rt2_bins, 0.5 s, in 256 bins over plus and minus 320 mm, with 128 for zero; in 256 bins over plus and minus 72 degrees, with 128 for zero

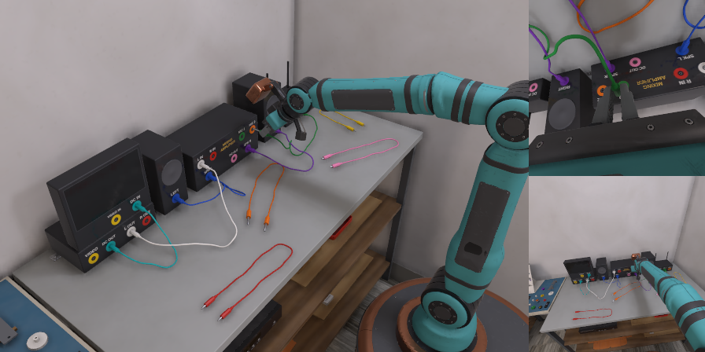R 720 -45 144, 64 -5 -77, 9 100 0, 13. Camera -19 1035 955, 46 -66 -60, -83 -56 -2

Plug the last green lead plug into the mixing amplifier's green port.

0 131 128 127 128 128 128 255
